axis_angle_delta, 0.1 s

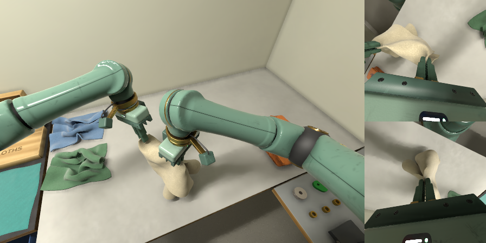R 365 -22 1012, 5 5 -100, -75 66 0, 4. L 456 84 1008, -18 -19 -96, 64 72 -26, 3. Base. Head -6 49. Camera 117 -8 1459, 66 -7 -75, -10 -100 0

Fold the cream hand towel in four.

right position: 1.4 -1.0 0.4; rotation: -0.01 -0.07 1.00 7.0; gripper: 0.3
left position: 0.0 0.0 0.4; rotation: 0.00 0.00 1.00 7.0; gripper: 0.0
base: 0.0 0.0 0.0
